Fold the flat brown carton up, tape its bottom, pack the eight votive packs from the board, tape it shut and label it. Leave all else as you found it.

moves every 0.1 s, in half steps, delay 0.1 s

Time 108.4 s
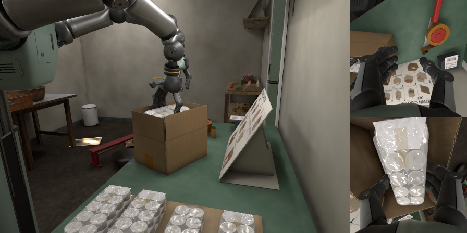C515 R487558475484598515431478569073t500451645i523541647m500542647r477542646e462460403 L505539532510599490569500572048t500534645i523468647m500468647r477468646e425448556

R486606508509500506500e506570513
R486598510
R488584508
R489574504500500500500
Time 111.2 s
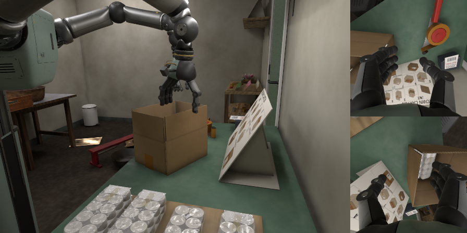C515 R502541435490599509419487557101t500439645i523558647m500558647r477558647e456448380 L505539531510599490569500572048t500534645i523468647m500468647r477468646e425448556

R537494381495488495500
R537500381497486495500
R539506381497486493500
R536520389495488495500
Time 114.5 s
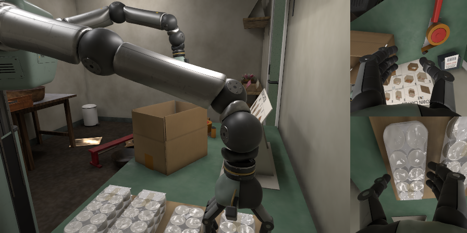C515 R529596352499600500404499529079t500450645i523547647m500547647r477547647e458498377 L505539531510599490569500572048t500534645i523468647m500468647r477468646e425448556

R495514503t500499500i500501500m500500499r500499500
Rt500504500i500498500m500497500r500497500
Rt500516499i500493499m500491499r500491499
Rt500525497i500486499m500486499r500486499
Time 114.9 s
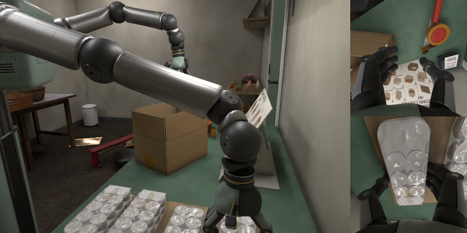C515 R529600352500600500404500529076t500450645i523545647m500544646r477544647e458502379 L505539531510599490569500572048t500534645i523468647m500468647r477468646e425448556

R494496501
Rt500527496i500483498m500482498r500482498
Ri500483498
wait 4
R492494500
hold
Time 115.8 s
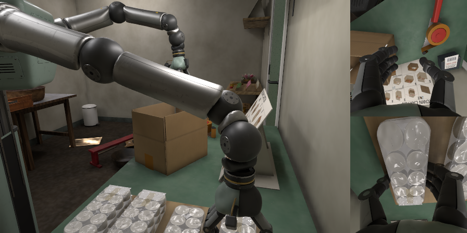C515 R529600352500600500404500529073t500452645i523543647m500543646r477543646e458502379 L505539531510599490569500572048t500534645i523468647m500468647r477468646e425448556

R494494501
hold
hold
R493458507498502500500
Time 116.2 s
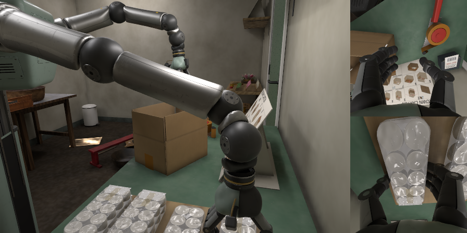C515 R529600352500600500404500529073t500452645i523543647m500543646r477543646e458502379 L505539531510599490569500572048t500534645i523468647m500468647r477468646e425448556

R491422513498504500500
R486402528500504500500
R476400542502504500500
R473394556502504500500
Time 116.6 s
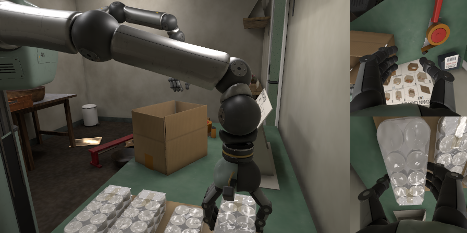C515 R528584356500600500405500532073t500452645i523543647m500543646r477542646e458490372 L505539531510599490569500572048t500534645i523468647m500468647r477468646e425448556

R471394568500506502500e485430460
R473394578500508502500e489426482
R474394583500510500500e491424494
R470398582500510500500e495424507
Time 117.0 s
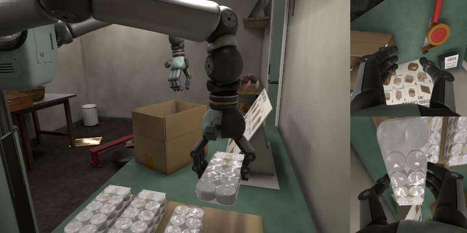C515 R523562370501600499407501536073t500452645i523543647m500543646r477542646e453473358 L505539531510599490569500572048t500534645i523468647m500468647r477468646e425448556

R470402582502508502500e496424520
R469414588502510502500e500432531
R467430596502510500500e502444533
R463454607500512500500e507460538
